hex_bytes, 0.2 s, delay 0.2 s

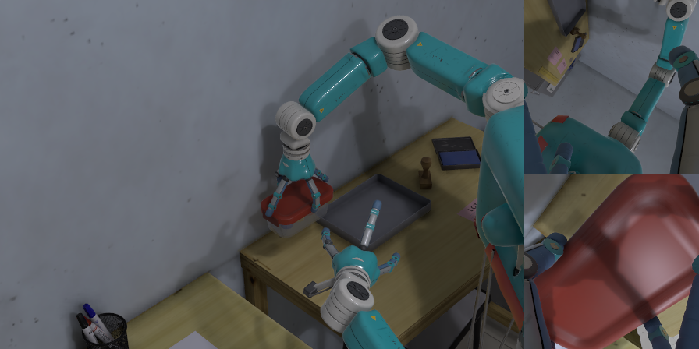R 24 1231 1626, 0 100 0, 68 0 -73, 93, tips 0 -56 123, 92 0 112, 0 51 123, -92 0 112. L 132 1055 1241, 20 22 96, -93 -27 25, 122, tips 0 68 124, 96 0 109, 0 -67 125, -96 0 109. Camera 1402, -3 58 81, 100 5 0

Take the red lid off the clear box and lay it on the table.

7768F668F78A76C80160580080080080080080080080080080080080080785185282968C7072FC80083E7F48098007F78007997FA7F88007F7
